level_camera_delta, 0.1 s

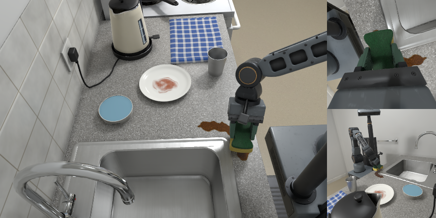R 197 664 432, -7 89 -44, -99 1 16, 47. Camera 724, -5 78 63, 100 6 0

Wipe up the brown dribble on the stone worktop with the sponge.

R504505454499488501498
